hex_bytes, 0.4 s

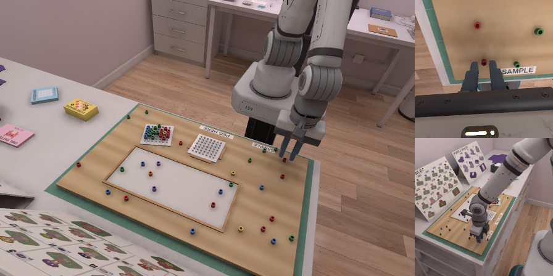R 260 482 463, 0 100 0, -93 0 37, 18. Camera 528, 6 69 72, 100 -8 0

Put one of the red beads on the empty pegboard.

80D802885800800800D63
